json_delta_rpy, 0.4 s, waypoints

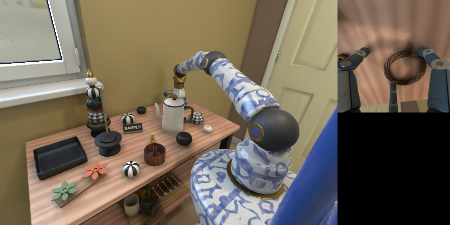R 657 -212 775, 1 0 -100, 76 -65 1, 119, tips 0 -68 148, 58 33 148, -60 33 148. Base. Camera -49 442 1258, 68 -56 -47, -62 -78 4

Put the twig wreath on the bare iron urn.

{"arm": {"position": {"x": 0.1, "y": 3.2, "z": 20.5}, "rotation": {"roll": 0.4, "pitch": -0.1, "yaw": 0.8}, "grip": 0.71, "thumb": {"thumb_x": 0.0, "thumb_y": 3.5, "thumb_z": 0.0}, "index": {"index_x": -5.5, "index_y": -2.5, "index_z": 0.1}, "middle": {"middle_x": 7.6, "middle_y": -2.9, "middle_z": 0.2}}, "base": {"forward": 0.0, "left": 0.1, "turn_left": 0.0}}
